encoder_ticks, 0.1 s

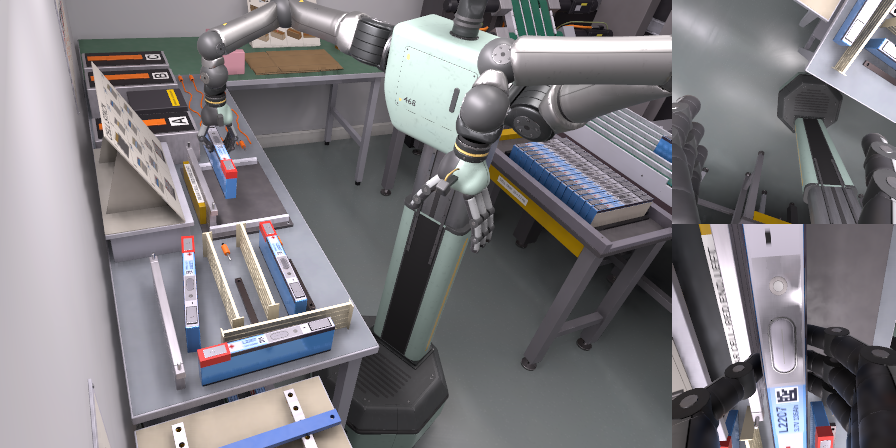R joints 104 97 -116 104 -81 -4 -59, 331 -573 205, -3 1 -100, -91 41 3, 26, tips 0 -22 144, 23 22 147, 0 21 147, -23 21 147. L joints 151 44 -131 125 -73 37 -109, 423 244 467, 0 0 -100, 0 -100 0, 126, tips 0 76 145, 23 -74 147, 0 -74 147, -23 -74 147. Torso joints 925. Base. Camera 1186 540 1039, -63 -46 -62, -66 74 12
3237,3154,730,3233,1131,2002,1382,26,0,-22,144,23,22,147,0,21,147,-23,21,147,3764,2553,562,3470,1220,2463,808,126,0,76,145,23,-74,147,0,-74,147,-23,-74,147,925,0,0,2048

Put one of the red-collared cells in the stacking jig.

3211,3147,712,3221,1176,1997,1373,11,0,10,127,23,3,140,0,3,140,-23,1,139,3765,2556,560,3472,1220,2462,806,126,0,76,145,23,-74,147,0,-74,147,-23,-74,147,926,0,0,2048
